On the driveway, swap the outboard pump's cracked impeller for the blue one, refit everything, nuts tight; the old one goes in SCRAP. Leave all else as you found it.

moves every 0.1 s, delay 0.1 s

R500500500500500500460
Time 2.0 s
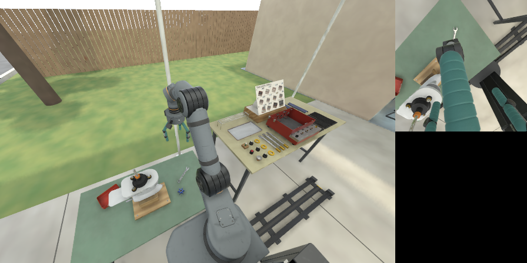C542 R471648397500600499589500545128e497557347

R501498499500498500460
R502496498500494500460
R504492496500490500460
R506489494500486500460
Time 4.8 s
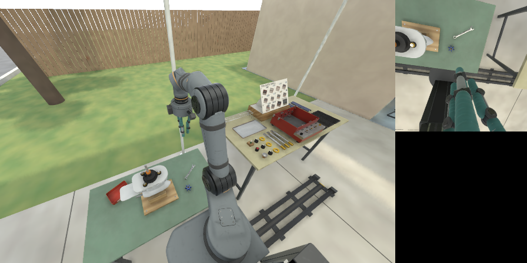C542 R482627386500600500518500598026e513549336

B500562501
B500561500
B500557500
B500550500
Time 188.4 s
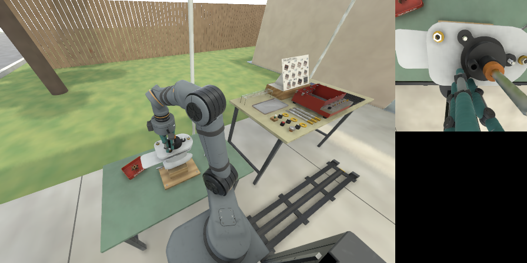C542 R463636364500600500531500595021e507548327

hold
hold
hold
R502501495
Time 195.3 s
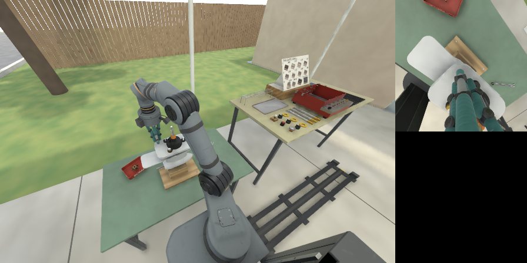C542 R447632379500600500467500594018e490556339

R521500511500513500500e516500505
R516504508500509500500e512501505
R508506504
R501506501500501500500
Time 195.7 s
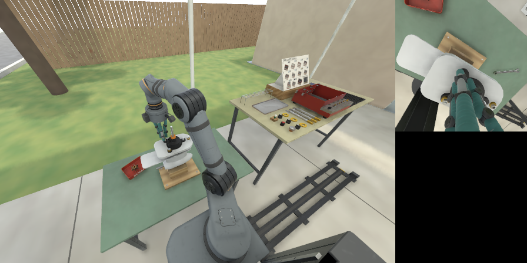C542 R454633382500600500481500598018e495556340

R499506500
R500504500
R500502500
R500501500
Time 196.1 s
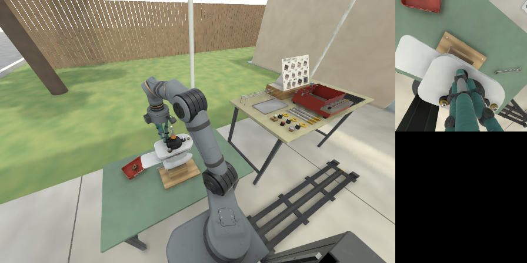C542 R454635383500600500481500598018e495556340

hold
hold
R500502500
R500505500
R500507500
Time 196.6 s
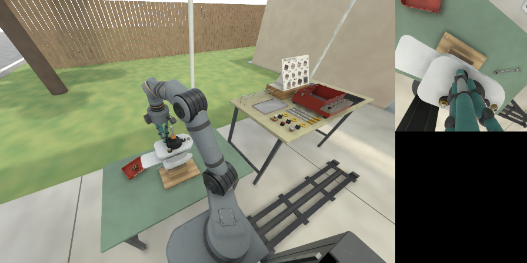C542 R454636383500600500481500598018e495556341

R500506500500500500510
R500503500500500500506
hold
hold
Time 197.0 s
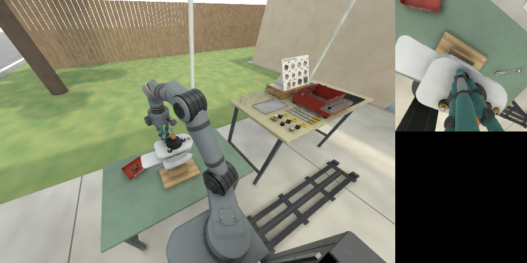C542 R454638383500600500481500598024e495556341

hold
hold
R500497500
R500494500500500500497
R500495500
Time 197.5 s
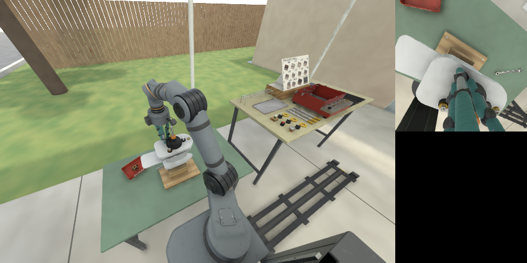C542 R454636383500600500481500598022e495556341

R500498500
hold
hold
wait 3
R495500498
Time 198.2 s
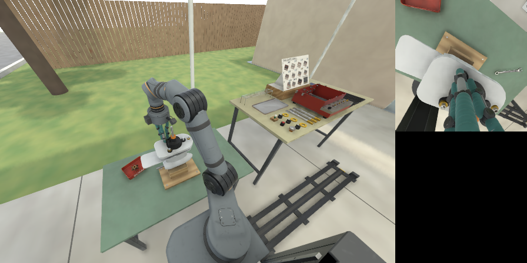C542 R454636383500600500481500598021e495556341

R493500495
R500500493
R508500491
R511500500
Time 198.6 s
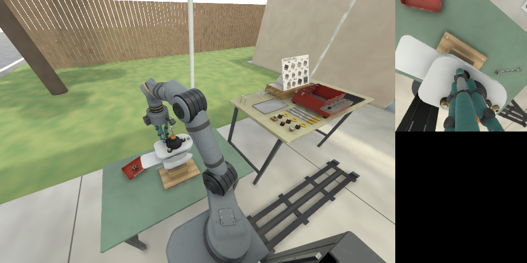C542 R455636380500600500481500598021e496555339

R508500513
R499500516
R491500513
R486500497
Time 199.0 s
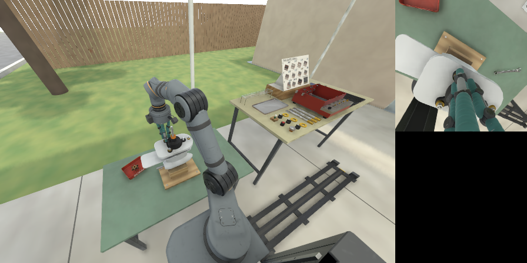C542 R454636384500600498481502598022e493557342

R489500490
R503500487
R514500489
R513500497
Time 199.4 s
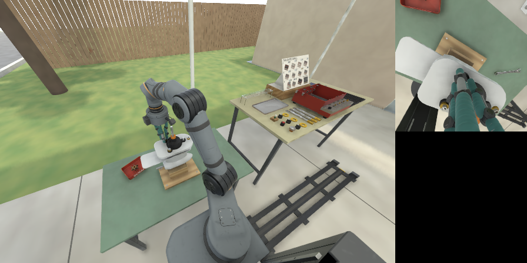C542 R454636380500600500481500598021e496555339

R508499513
R499500516
R491500512
R486500497
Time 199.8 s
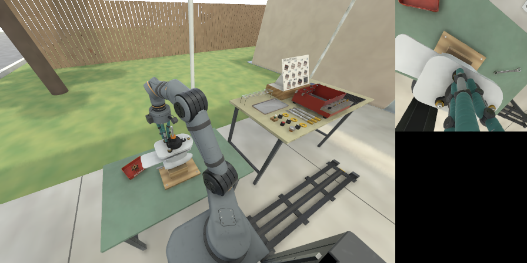C542 R454636384500600499481501598022e493557342

R488500490
R502500488
R514500489
R514500496
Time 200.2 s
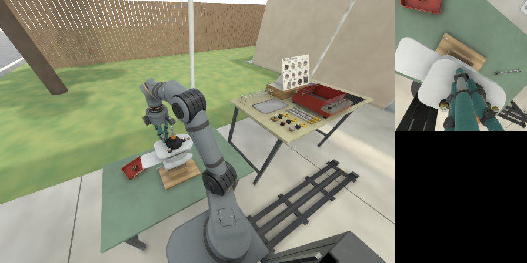C542 R455636381500600501481499598021e496555339

R508499512
R500499516
R491499513
R486500497
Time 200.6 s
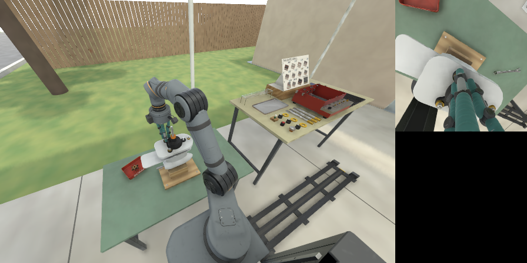C542 R453636384500600499481501598022e493557342

R488500489
R502500488
R513500489
R514500497
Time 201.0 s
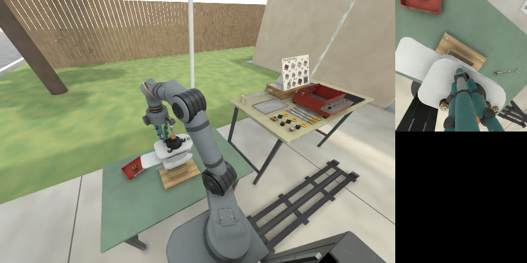C542 R455636381500600501481499598021e496555339

R508500512
R500500516
R491500513
R486500497
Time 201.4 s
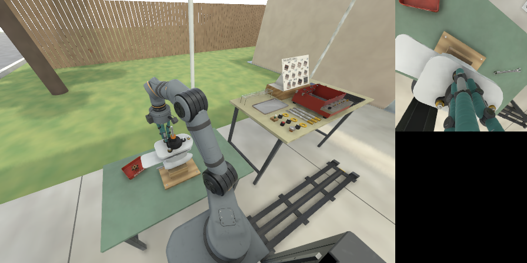C542 R453636384500600499481501598022e493557342

R487500490
R502500488
R513500489
R515500496
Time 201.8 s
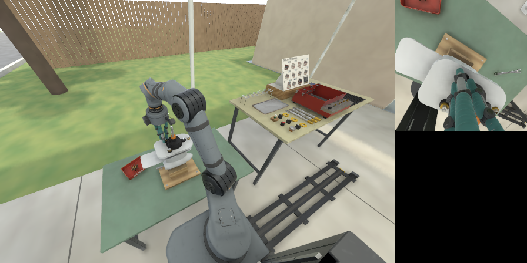C542 R454636380500600500481500598021e496555338

R508499512
R500500516
R491500512
R486500497
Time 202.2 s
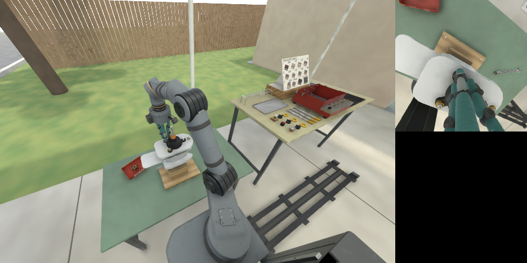C542 R453636384500600499481501598022e493557342

R488500489
R502500488
R513500489
R513500498
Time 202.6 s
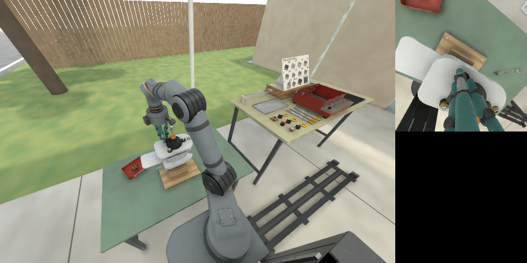C542 R455636381500600501481499598021e496555339

R508500512
R502500510
R497500503
R494499497
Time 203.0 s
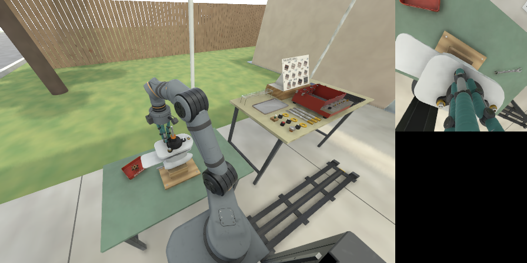C542 R454636383500600500481500598021e495556340

hold
hold
hold
R496500498
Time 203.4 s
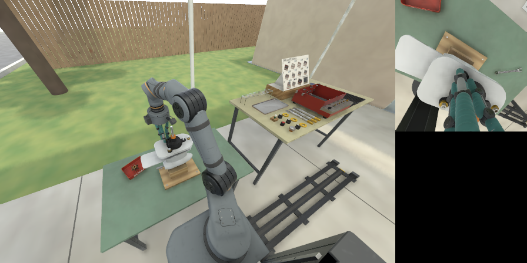C542 R454636382500600500481500598021e495556340

R493500495
R500500493
R508501491
R511500499
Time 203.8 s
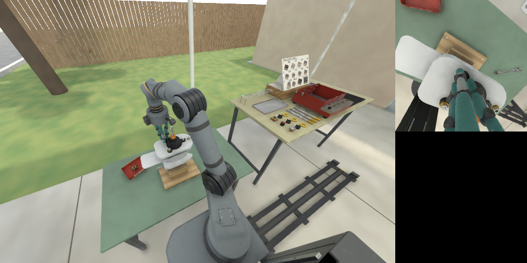C542 R455636380500600500481500598021e496555338

R508500513
R500500517
R491500512
R486500496
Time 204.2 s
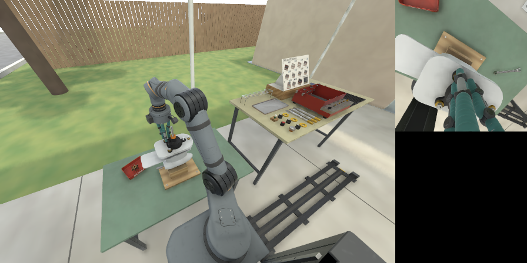C542 R453636384501600499481501598022e493557342

R487500489
R500500488
R512500489
R515500496
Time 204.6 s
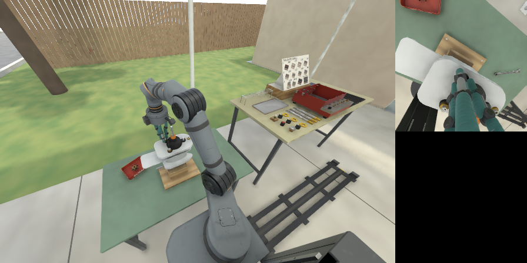C542 R454636382499600502480498598021e496555338

R514500504
R505499507
R496499507
R497499502501501499497
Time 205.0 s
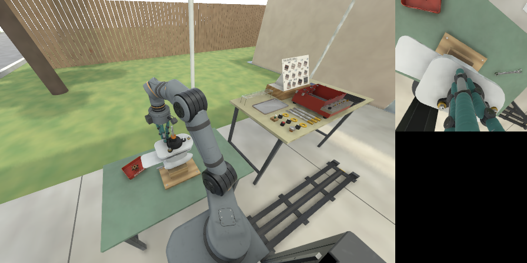C542 R453636384500600499481501598022e494557342

R500499497
R501499497
R501499498
hold
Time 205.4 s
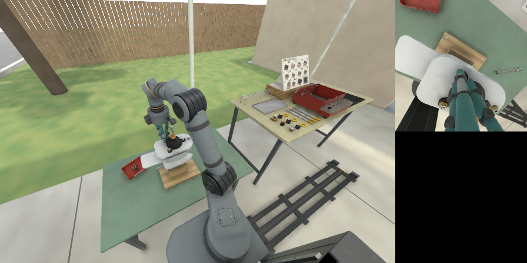C542 R454636383500600501481499598019e495555340

hold
hold
R500500500500500500503
R500500500500500500503
hold
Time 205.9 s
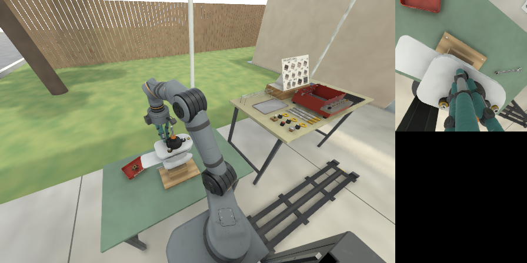C542 R454636383500600501481499598022e495555340

hold
R500494500
R501488502500502500500
R504487514500504500500
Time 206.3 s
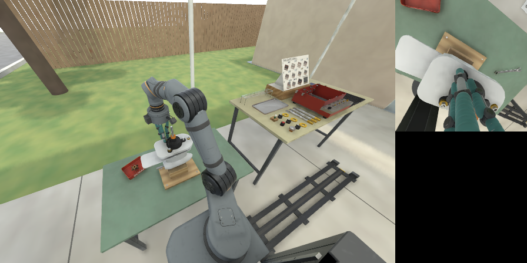C542 R454632384500600501483499599022e495555340

R510489526499506500506
R523494530499507500500
R537499526500508500500
R547500512501508500500e533495501
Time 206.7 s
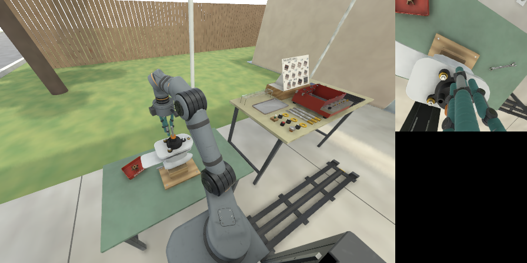C542 R464630394500600500493500600028e498557346

R550500497501508500500e539488489
R545501487500507500500
R537502483500506500500
R526502487500504500500
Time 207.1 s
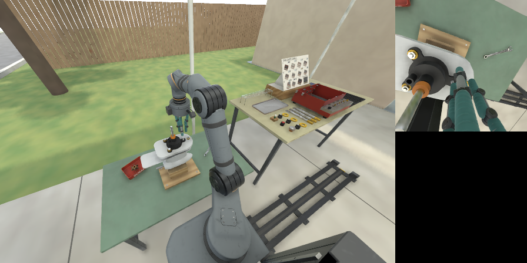C542 R485631390499600501504499600028e514552339

R516501491499503500500
R507501496
hold
hold
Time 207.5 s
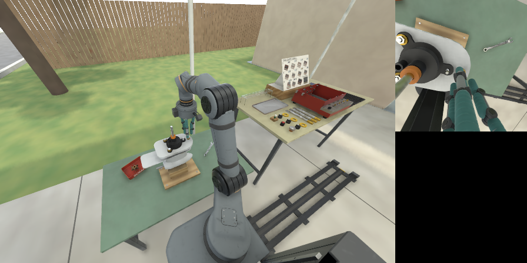C542 R487631388499600500506500600028e517550337

hold
R500505500
R500511500
R500514500
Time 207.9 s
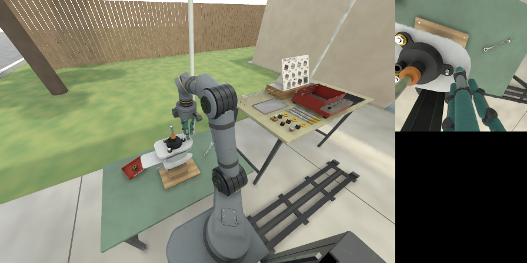C542 R487634388500600500506500600028e517551337

R500514500
R500512501
R500510500
R500505500
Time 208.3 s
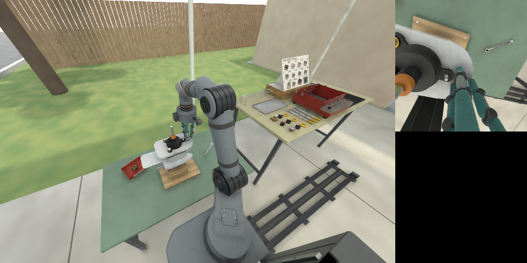C542 R487639388500600500506500600028e516551338

hold
hold
R500500500500500500482
hold
hold
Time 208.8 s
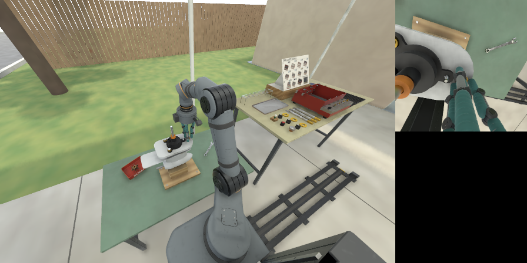C542 R487639388500600500506500600024e517551338

hold
hold
hold
hold
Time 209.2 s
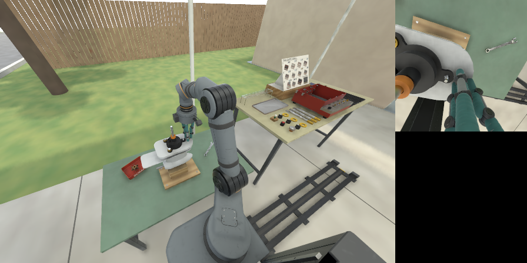C542 R487639388500600500506500600019e517551338

hold
hold
hold
hold
